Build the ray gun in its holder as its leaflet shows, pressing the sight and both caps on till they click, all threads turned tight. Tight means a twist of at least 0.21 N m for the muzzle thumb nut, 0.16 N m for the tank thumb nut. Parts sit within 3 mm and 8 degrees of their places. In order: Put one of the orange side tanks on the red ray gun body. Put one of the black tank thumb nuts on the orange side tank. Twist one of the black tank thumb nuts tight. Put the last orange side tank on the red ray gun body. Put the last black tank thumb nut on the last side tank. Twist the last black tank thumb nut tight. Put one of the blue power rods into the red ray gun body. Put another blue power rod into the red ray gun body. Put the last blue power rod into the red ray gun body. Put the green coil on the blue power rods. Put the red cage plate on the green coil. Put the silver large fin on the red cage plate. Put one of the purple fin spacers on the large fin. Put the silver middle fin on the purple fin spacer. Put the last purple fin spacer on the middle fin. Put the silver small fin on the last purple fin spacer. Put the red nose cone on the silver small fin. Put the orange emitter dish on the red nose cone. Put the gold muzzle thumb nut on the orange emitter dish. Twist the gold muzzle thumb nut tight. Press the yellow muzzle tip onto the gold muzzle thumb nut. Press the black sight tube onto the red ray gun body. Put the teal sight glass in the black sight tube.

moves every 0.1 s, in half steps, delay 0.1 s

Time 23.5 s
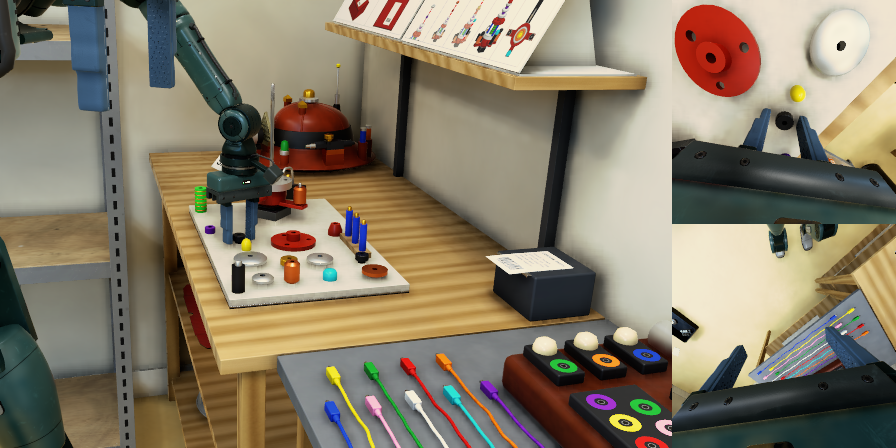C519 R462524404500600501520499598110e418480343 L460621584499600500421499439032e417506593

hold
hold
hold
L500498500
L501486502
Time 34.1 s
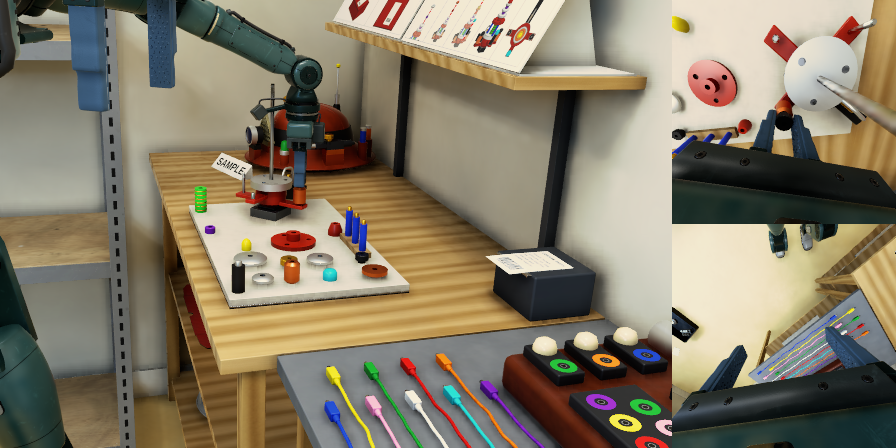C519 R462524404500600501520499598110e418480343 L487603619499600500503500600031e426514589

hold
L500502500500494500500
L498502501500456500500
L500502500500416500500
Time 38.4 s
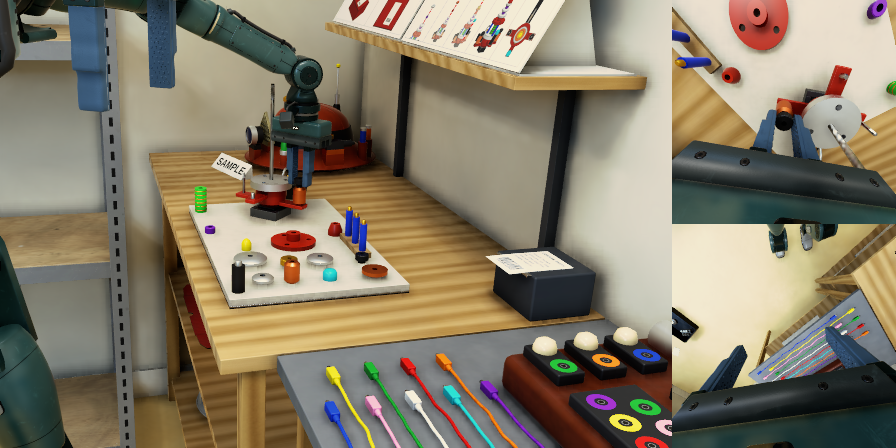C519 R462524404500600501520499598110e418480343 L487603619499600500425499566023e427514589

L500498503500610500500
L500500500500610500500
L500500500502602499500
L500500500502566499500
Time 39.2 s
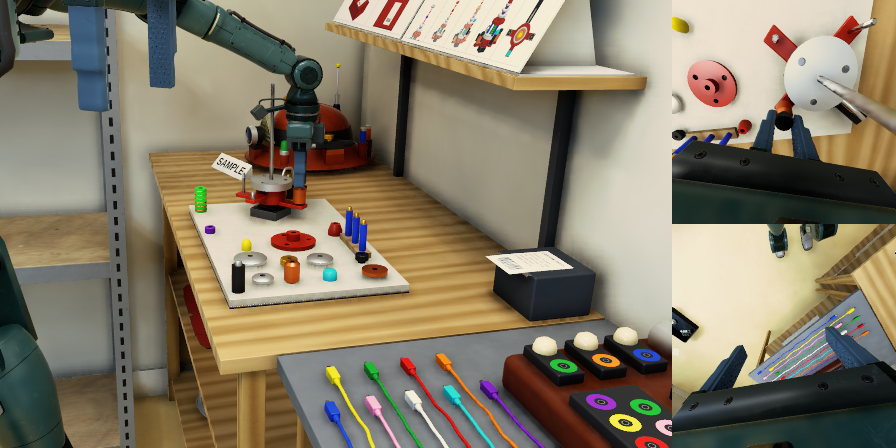C519 R462524404500600501520499598110e418480343 L487603619499600500504500600023e427514589

L500498500500500500509
hold
hold
L500500500500492500500
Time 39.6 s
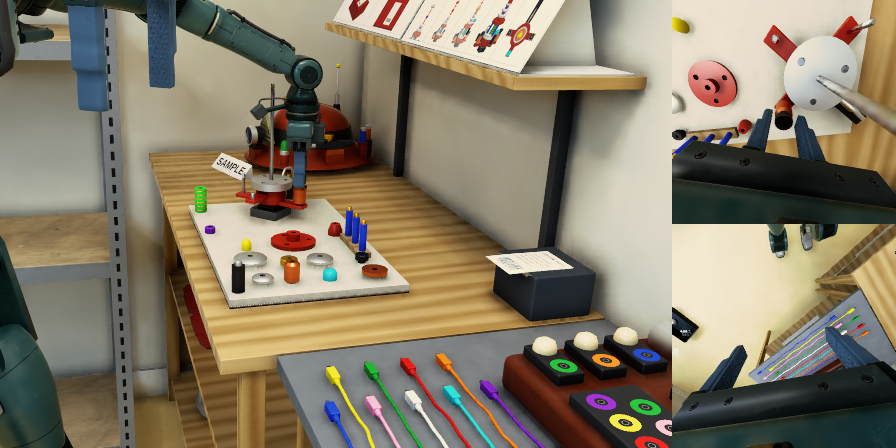C519 R462524404500600501520499598110e418480343 L487603619499600500504500600033e427514589

L500500500500456500500
L498500501500416500500
L498502501500394500500
L500500500500392500500
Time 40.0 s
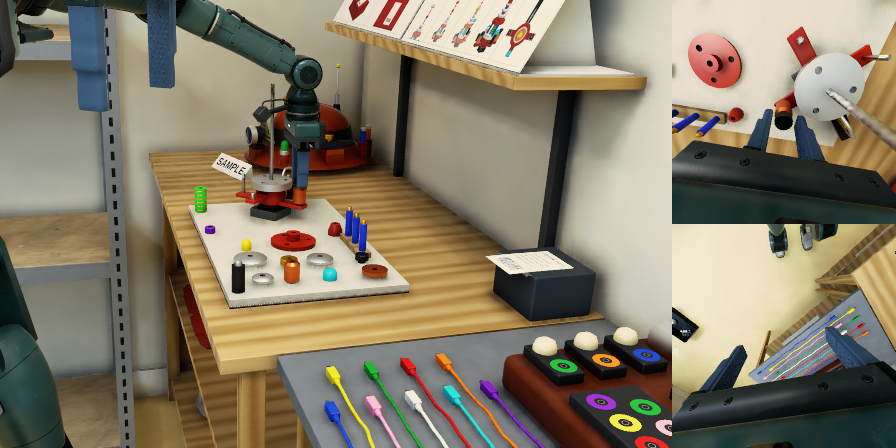C519 R462524404500600501520499598110e418480343 L486603619499600500455499589032e426514589

L502500499500392500500
L500500500500390500500
L500500500500392500500
L500500500500392500500e503494500
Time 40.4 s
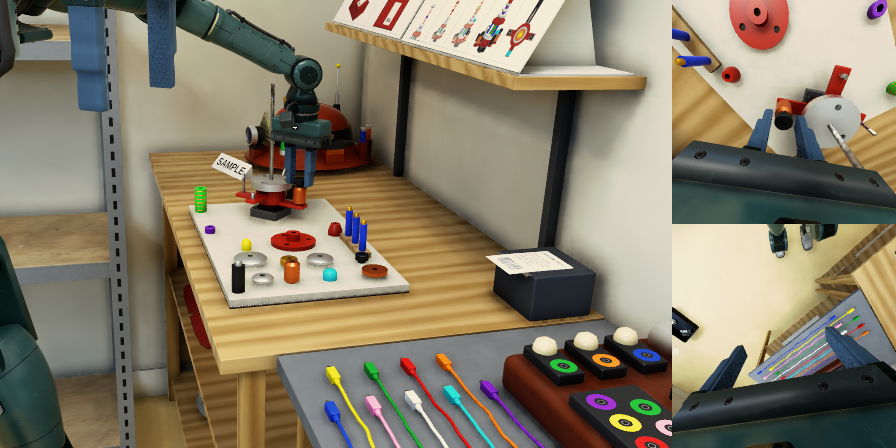C519 R462524404500600501520499598110e418480343 L486603619499600500405499532032e426514589

L500500500500392500500
L500500500500390500500
L500500500500390500500
L500500500500390500500
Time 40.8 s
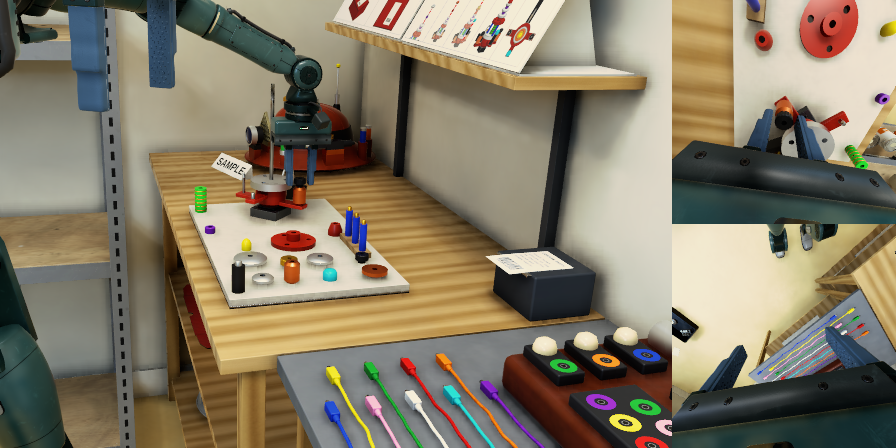C519 R462524404500600501520499598110e418480343 L486603619499600501410499456032e427514589

L500500500500392500500
L500500500500392500500
L500500500500390500500
L500500500500398500500
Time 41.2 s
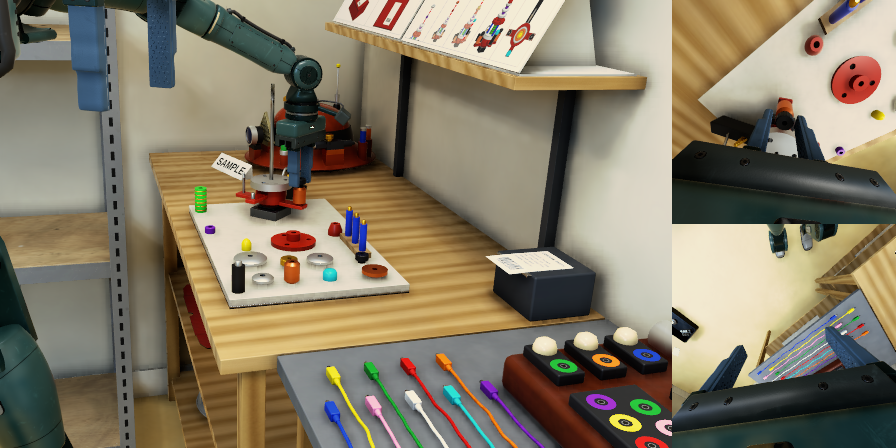C519 R462524404500600501520499598110e418480343 L487603619499600501468500405032e427514589

L500500500500436500500
L500500500500474500500
hold
L500500500500500500483
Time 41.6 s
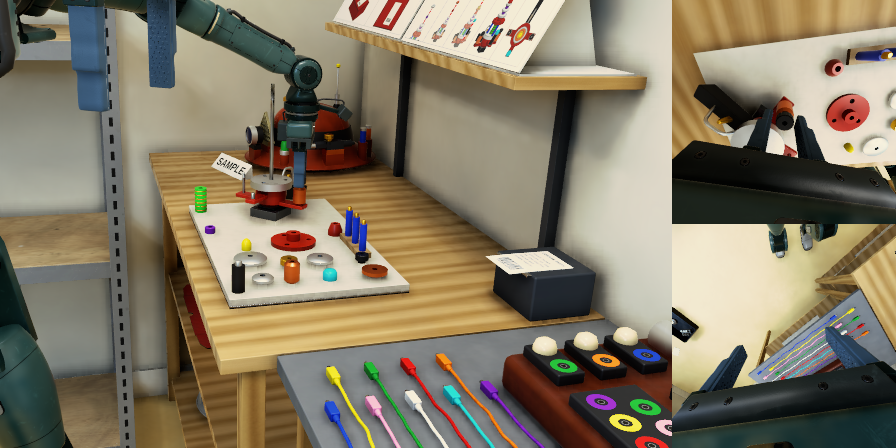C519 R462524404500600501520499598110e418480343 L486603619499600501497500400032e427514589

hold
hold
L500500500
L500500500500508500500
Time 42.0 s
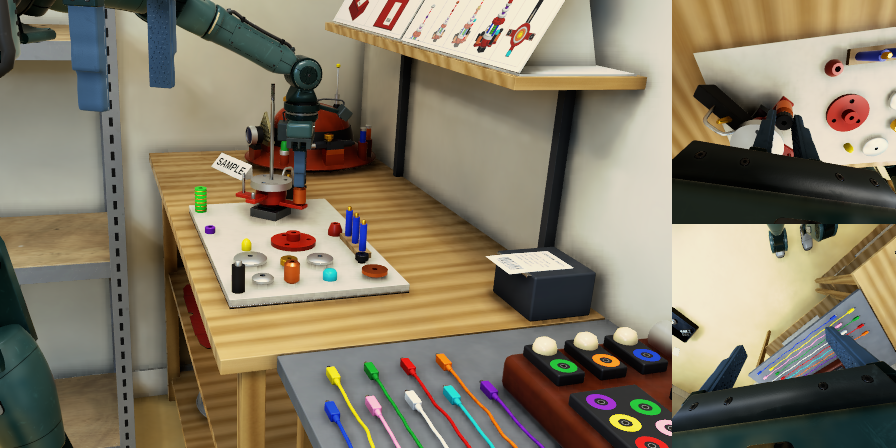C519 R462524404500600501520499598110e418480343 L486603619499600501497500400023e427514589

L500500500500544500500
L500500500500584500500
L500500500500604500490
L500500500500608500500
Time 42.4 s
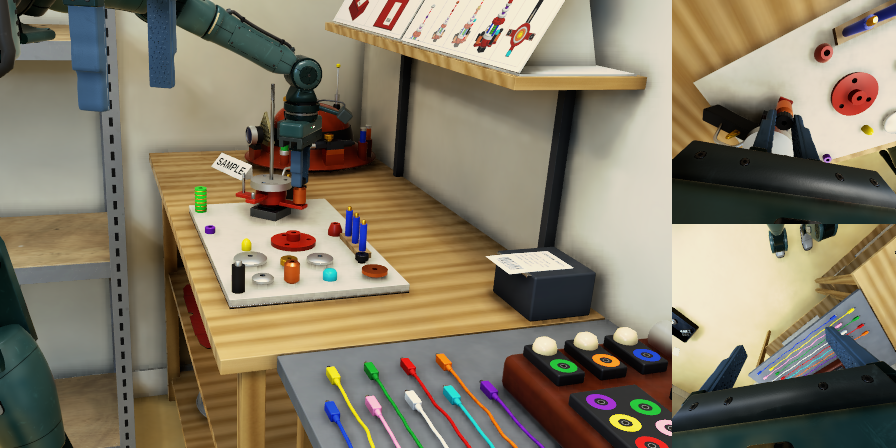C519 R462524404500600501520499598110e418480343 L486603619499600500450500414023e427514589

L500500500500608500500
L500500500500610500500e506496501
L500500500500610500500
L500500500500610500500
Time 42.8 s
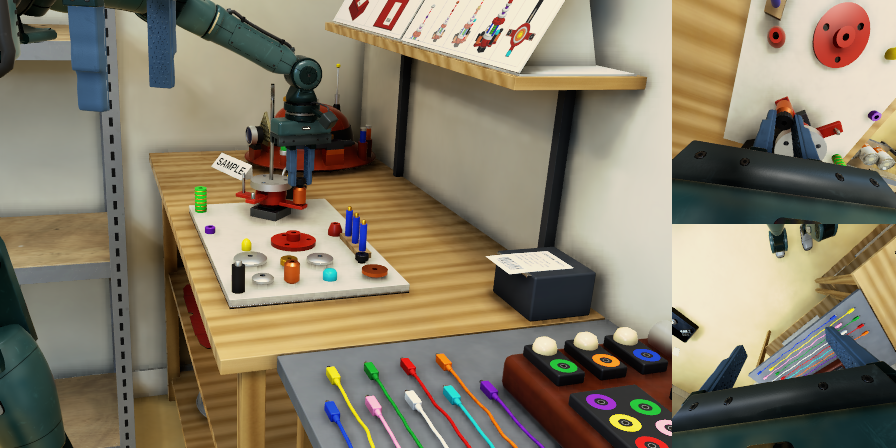C519 R462524404500600501520499598110e418480343 L487603619499600500403499474022e427513589

L500500500500610500500
L500500500500608500500
L500500500500608500500
L500500500500610500500
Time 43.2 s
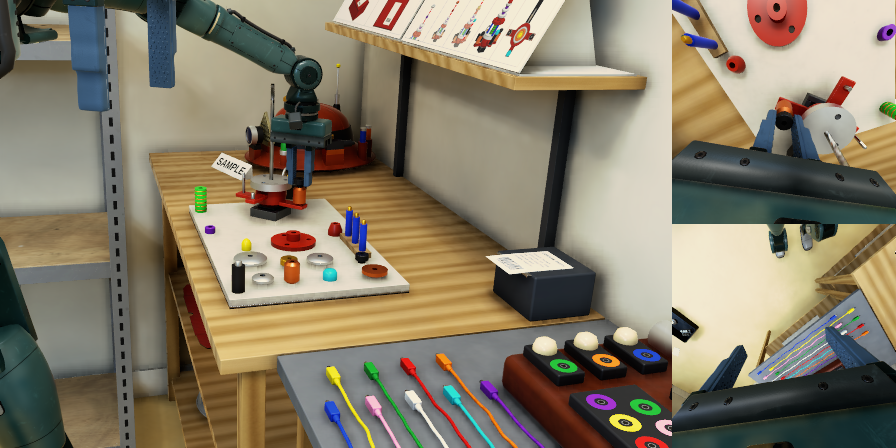C519 R462524404500600501520499598110e418480343 L487603619499600500414499550022e427514589

L500500500500610500500
L500500500500608500500
L500500500500608500500
L500498500500602500500
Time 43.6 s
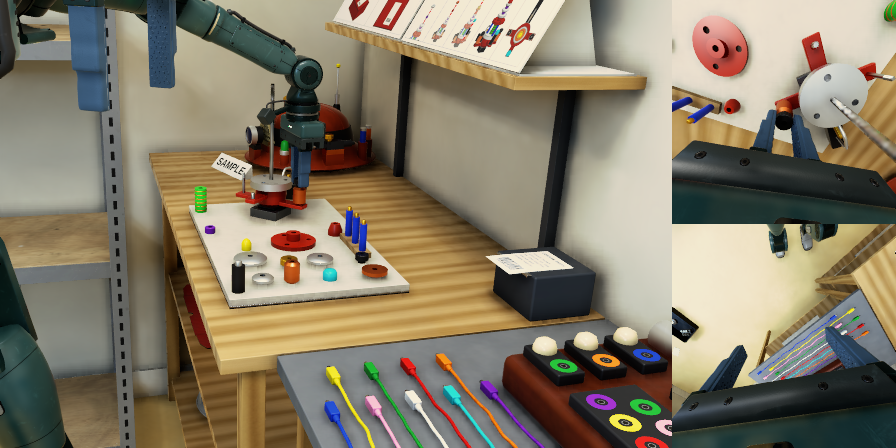C519 R462524404500600501520499598110e418480343 L487603619499600500474499597022e427514589

L498498501500566500500
hold
hold
hold
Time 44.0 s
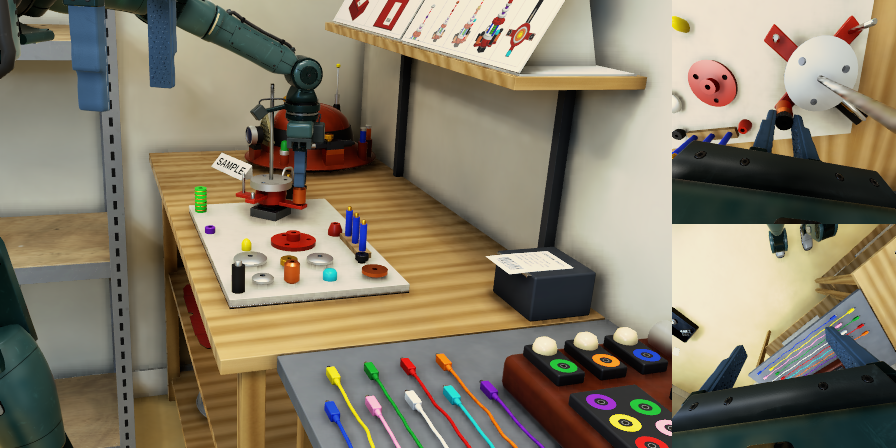C519 R462524404500600501520499598110e418480343 L487603619499600500503500600022e427514589

L500500500
L500500500500500500510
L500500500500500500509
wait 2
L500500500500494500500
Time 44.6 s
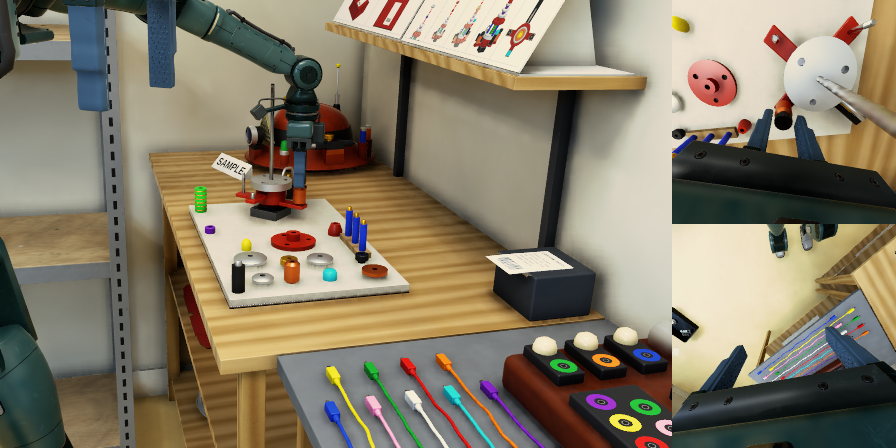C519 R462524404500600501520499598110e418480343 L486603619499600500503500600031e427514589

L500500500500458500500
L500500500500418500500
L500500500500396500500
L500500500500390500500
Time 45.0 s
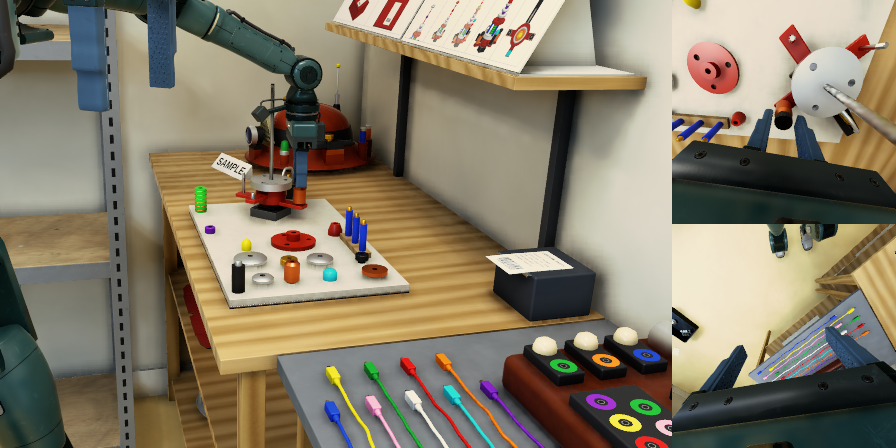C519 R462524404500600501520499598110e418480343 L487603619499600500465500594031e426514589

L500500500500390500500
L500500500500390500500e503494500
L500500500500392500500
L500500500500392500500
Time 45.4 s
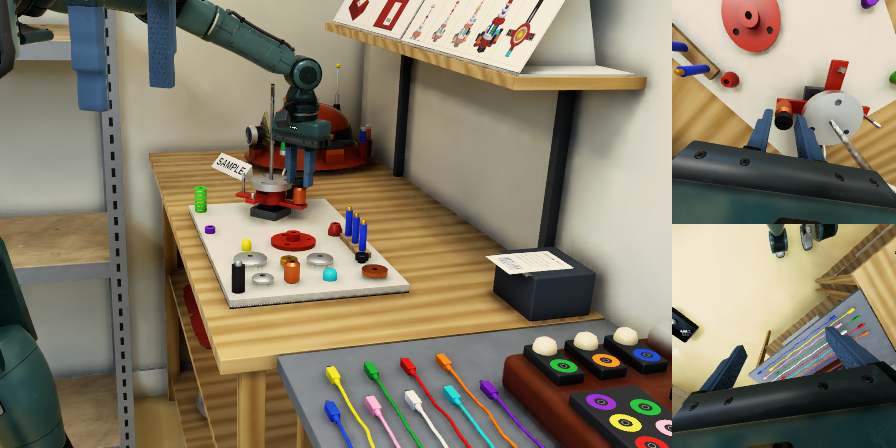C519 R462524404500600501520499598110e418480343 L487603619499600501409499541031e427514589

L499500498498390501500
L500500500500390500500
L500500500500390500500
L500500500500392500500
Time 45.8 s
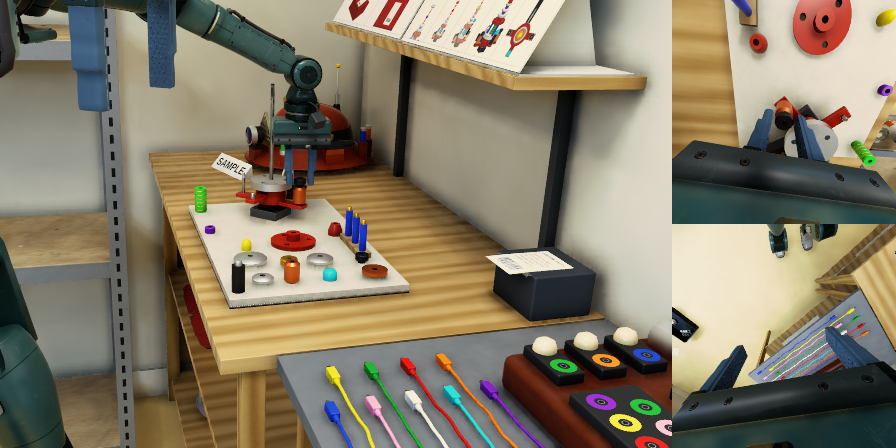C519 R462524404500600501520499598110e418480343 L487603619499600501407499464031e427514589

L500500500500392500500
L500500500500392500500
L500500500500392500500
L500500500500398500500
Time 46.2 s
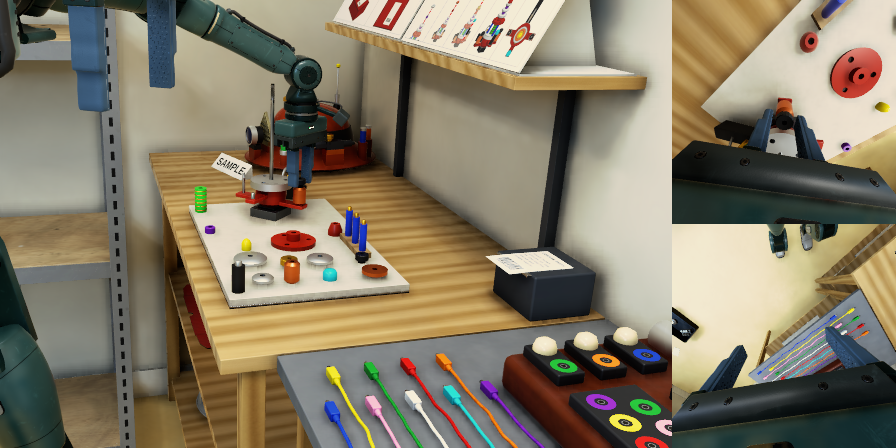C519 R462524404500600501520499598110e418480343 L486603619499600501459500409031e427514589

L500500500500434500500
hold
L500500500500496500500
L500500500500500500483
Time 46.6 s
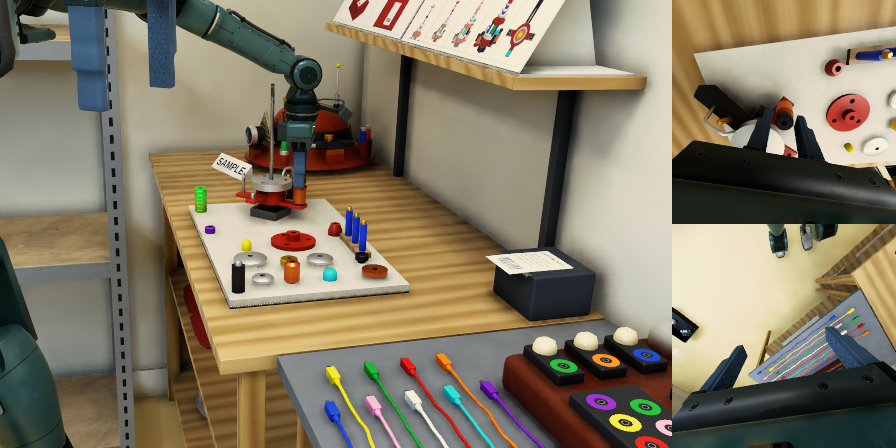C519 R462524404500600501520499598110e418480343 L486603619499600501497501400031e427514589

hold
hold
hold
L500500500500508500500
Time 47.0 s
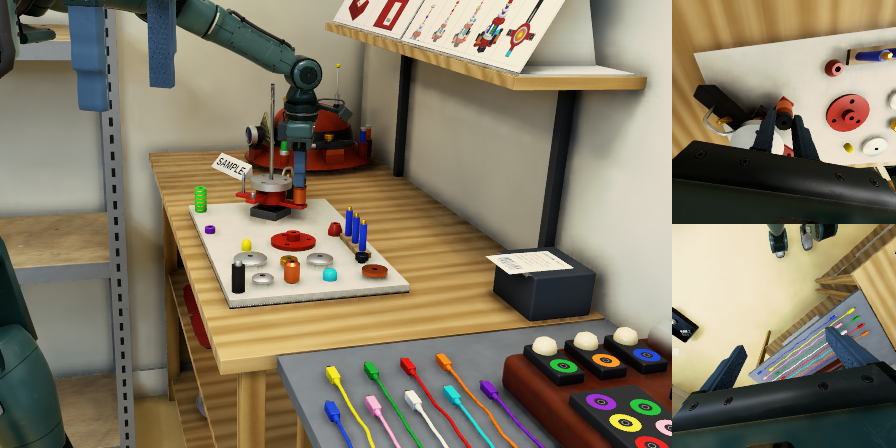C519 R462524404500600501520499598110e418480343 L486603619499600501497501400023e427514589

L500500500500544500500
L500500500500584500500
L500500500500604500500
L500500500500608500500e506496501
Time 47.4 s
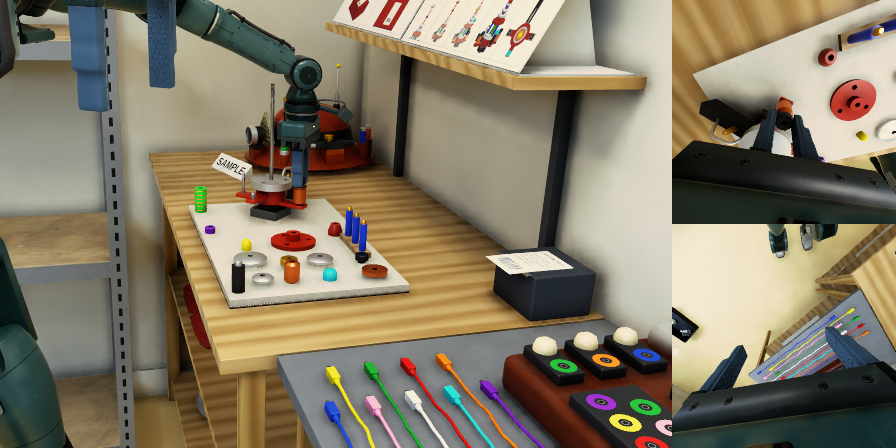C519 R462524404500600501520499598110e418480343 L486603619499600501458500409023e426514589

L500500500500608500500
L500500500500608500500
L500500500500610500500
L500500500500610500500
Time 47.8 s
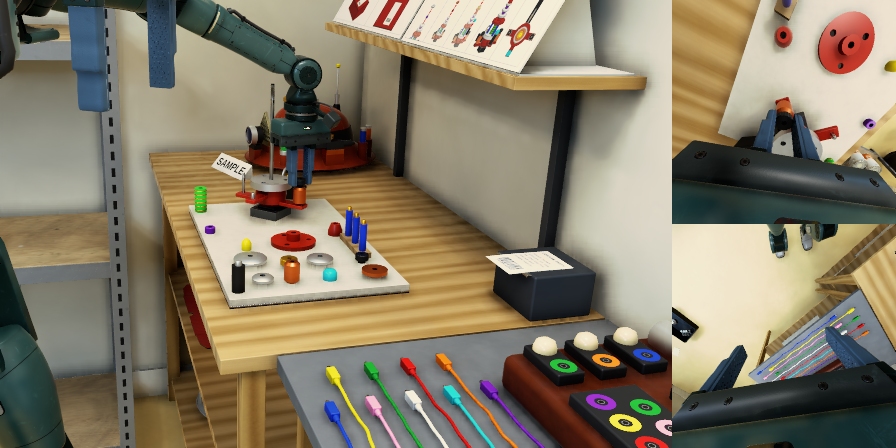C519 R462524404500600501520499598110e418480343 L487603619499600501406499465023e427514589

L500500500500610500500
L500500500500608500500
L500500500500608500500
L500500500500610500500
